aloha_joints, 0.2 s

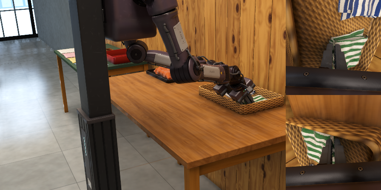R joints 15 5 -32 67 8 -43 -63, 609 -86 36, 62 4 -79, -79 2 -62, 5. L joints 16 -4 -32 62 16 -41 -74, 605 22 36, 61 -6 -79, 79 -1 62, 4. Torso joints 881. Base. Camera -443 -1265 588, 38 88 -30, 91 -41 -6
[0.271, -0.078, -0.553, 1.076, 0.284, -0.722, -1.285, 0.04, 0.259, 0.094, -0.561, 1.174, 0.142, -0.749, -1.102, 0.04, 0.881, 0.000, 0.000, 0.000]

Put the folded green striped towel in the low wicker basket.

[0.255, -0.070, -0.567, 1.092, 0.300, -0.710, -1.286, 0.04, 0.247, 0.101, -0.573, 1.188, 0.158, -0.745, -1.104, 0.03, 0.881, 0.000, 0.000, 0.000]
